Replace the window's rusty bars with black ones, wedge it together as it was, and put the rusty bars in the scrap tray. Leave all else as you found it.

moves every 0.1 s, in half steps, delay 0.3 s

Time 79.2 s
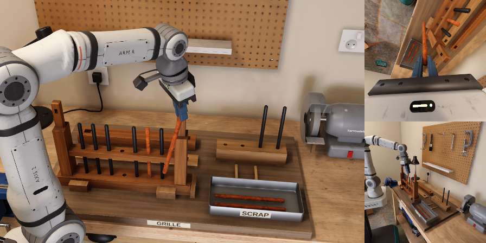C536 R502657475513598515455492589011e425588407

R594556505494528511500
R590562510494528511500
R588564510494528511500
R585564510494526511500
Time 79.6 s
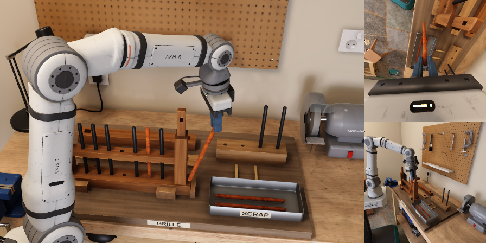C536 R527667473505600507479494598011e450591423

R579560511494524511500
R562548507495522509500
R540534505498516506500
R522530502499510504500
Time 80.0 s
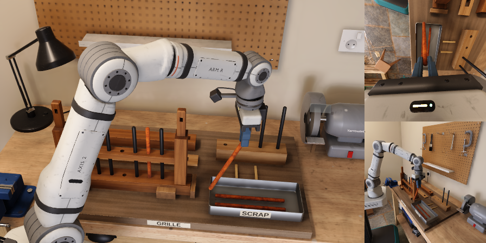C536 R546681475498600502499498600011e471601433

R516542503
R526554500
R539556496
R556558495
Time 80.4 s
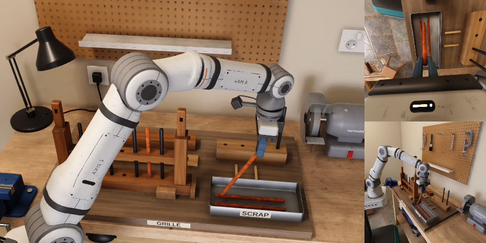C536 R554688476494600501510500600011e478606435

R570570493
R575582494
R570590493
R558596493
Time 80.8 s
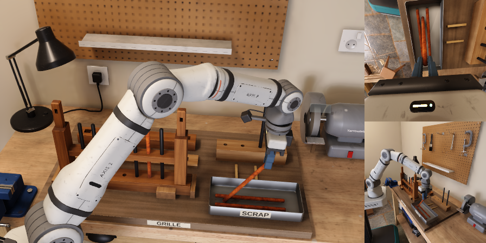C536 R563700475493600501510500599012e487613438

R545600496
R531592497
R520574498
R510554500
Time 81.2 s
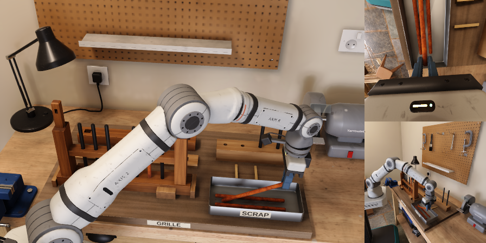C536 R579721474492600501510500599011e504632441

R503536500
R500520500
R500506500
hold
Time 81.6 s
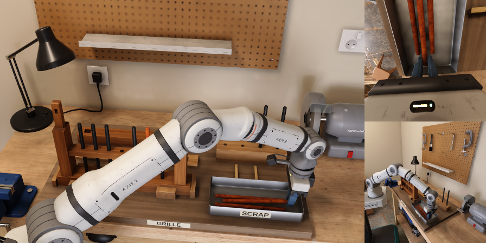C536 R582736473492600501510500599012e508640442

hold
R500500500498500499510
R500500500500500497507
R500500500501500498500
hold
